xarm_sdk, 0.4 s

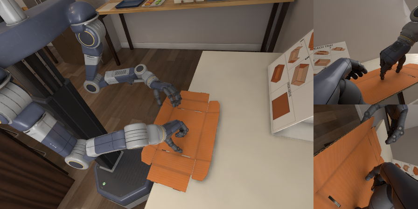R 525 -20 15, 52 3 -86, -4 100 1, 44, tips 13 6 124, 15 86 125, 6 44 74, -10 40 66, -22 39 60. L 428 109 54, 48 -58 -66, -77 9 -63, 75, tips 15 0 124, 21 -91 126, 4 -91 125, -12 -91 122, -27 -93 108. Base. Camera 661 -337 600, -38 59 -72, 91 36 -19
right.set_servo_cartesian([524.8, -20.2, 15.0, 179.2, 31.2, -178.2])
right.set_gripper_position(390)
right.move_thumb(13.4, 5.8, 123.8)
right.move_index(14.8, 86.3, 125.4)
right.move_middle(6.0, 43.5, 74.4)
right.move_ring(-9.9, 40.2, 66.0)
right.move_little(-21.6, 38.7, 59.7)
left.set_servo_cartesian([428.0, 109.5, 54.0, -136.5, -23.7, -117.3])
left.set_gripper_position(668)
left.move_thumb(15.1, -0.3, 123.8)
left.move_index(20.9, -90.7, 125.8)
left.move_middle(4.2, -90.8, 125.3)
left.move_ring(-12.3, -91.1, 121.5)
left.move_little(-27.3, -92.6, 107.6)
base.move(0.0, 0.0, 0.0)

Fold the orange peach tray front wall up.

right.set_servo_cartesian([523.4, -19.6, 3.3, 179.9, 29.8, -177.8])
right.set_gripper_position(342)
right.move_thumb(16.3, 14.4, 123.8)
right.move_index(15.7, 83.2, 125.5)
right.move_middle(6.0, 43.5, 73.6)
right.move_ring(-10.0, 40.9, 65.7)
right.move_little(-20.6, 38.7, 58.7)
left.set_servo_cartesian([482.6, 107.4, 73.5, -144.7, -23.8, -117.0])
left.set_gripper_position(565)
left.move_thumb(14.9, -4.3, 124.8)
left.move_index(20.9, -90.9, 125.8)
left.move_middle(4.2, -91.0, 125.3)
left.move_ring(-12.4, -90.9, 121.5)
left.move_little(-27.2, -92.6, 107.6)
base.move(0.0, 0.1, 0.0)
